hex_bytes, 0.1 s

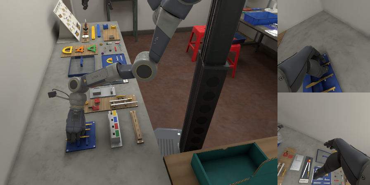R -181 231 906, 0 100 0, -100 0 7, 96, tips 15 -12 123, 21 106 124, 4 106 125, -13 107 122, -28 104 102. L -296 676 532, -25 97 -5, -20 0 98, 4, tips 15 -33 124, 16 -61 126, 6 -43 74, -10 -40 66, -22 -39 59. Base. Camera 700, 0 62 78, 100 0 0

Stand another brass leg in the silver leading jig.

800800800800800800000800800800800800800800800800800800800800800800800800800800800800FDA7FF7D77FF8098317FF800800800800800800800800800800800800
